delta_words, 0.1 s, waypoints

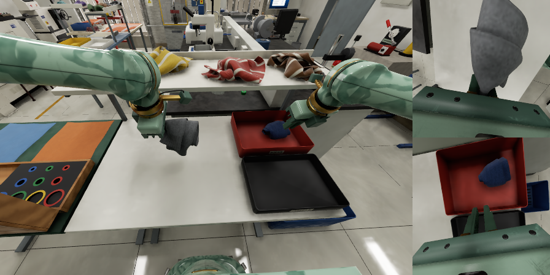R 291 328 353, -6 93 36, 99 1 14, 13. L -132 310 296, -1 97 24, 5 24 -97, 7. Base. Head -3 48. Camera 505, 0 74 67, 100 0 0

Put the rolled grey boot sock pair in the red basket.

R down 1 tipaway 0 L right 0 tipaway 0 close 2 B500492500 E499500
